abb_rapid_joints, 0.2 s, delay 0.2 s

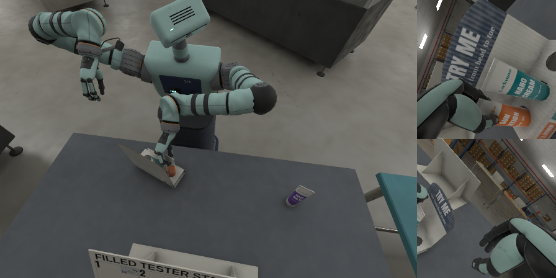R joints 153 93 -86 131 134 -106 104, 392 -201 302, 14 0 -99, 99 0 14, 21, tips 12 23 105, 18 57 106, 3 56 105. L joints 123 49 -88 121 91 -98 105, 501 34 118, 24 27 -93, -91 39 -12, 4, tips 13 -31 104, 18 -48 106, 4 -47 105. Torso joints 167. Base. Camera 813 207 735, -57 -6 -82, -14 99 3
T_ROB_R: MoveAbsJ [153.0,92.8,-86.2,131.2,134.0,-105.8,104.0], vmax, fine, tool0;
T_ROB_R: g_MoveTo 21.0;
T_ROB_R: Set_thumb [12.1,22.8,104.8];
T_ROB_R: Set_index [18.2,56.6,105.7];
T_ROB_R: Set_middle [3.4,56.2,105.4];
T_ROB_L: MoveAbsJ [122.7,49.0,-88.5,121.0,91.1,-97.5,105.2], vmax, fine, tool0;
T_ROB_L: g_MoveTo 4.3;
T_ROB_L: Set_thumb [13.2,-30.6,104.3];
T_ROB_L: Set_index [18.5,-47.7,105.7];
T_ROB_L: Set_middle [3.8,-47.4,104.6];
Set_torso [167.0];
Set_base [0.0,0.0,0.0];

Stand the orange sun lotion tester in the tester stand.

T_ROB_R: MoveAbsJ [152.9,92.8,-86.2,131.1,134.0,-105.8,104.0], vmax, fine, tool0;
T_ROB_R: g_MoveTo 21.2;
T_ROB_R: Set_thumb [12.2,22.5,104.8];
T_ROB_R: Set_index [18.1,56.3,105.7];
T_ROB_R: Set_middle [3.4,55.8,105.3];
T_ROB_L: MoveAbsJ [122.5,48.9,-88.5,121.0,91.0,-97.4,105.2], vmax, fine, tool0;
T_ROB_L: g_MoveTo 2.9;
T_ROB_L: Set_thumb [13.7,-30.1,104.3];
T_ROB_L: Set_index [18.4,-47.8,105.7];
T_ROB_L: Set_middle [3.7,-47.4,104.6];
